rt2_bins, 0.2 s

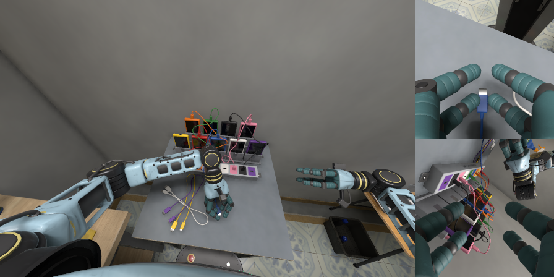R 410 -310 150, 9 97 -21, -58 22 78, 41, tips 19 -29 131, 19 29 131, -19 29 131, -19 -29 131. L 274 -19 62, -54 -24 -81, -40 91 0, 10, tips 19 14 130, 19 -12 129, -19 -13 129, -19 11 129. Base. Camera 131 8 622, 66 9 -75, 13 -99 0

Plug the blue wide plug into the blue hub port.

0 128 128 128 128 128 128 161 128 128 128 128 128 128 128 128 128 128 128 128 137 131 130 112 168 125 209 128 130 129 128 123 130 128 124 130 128 133 130 128 128 128
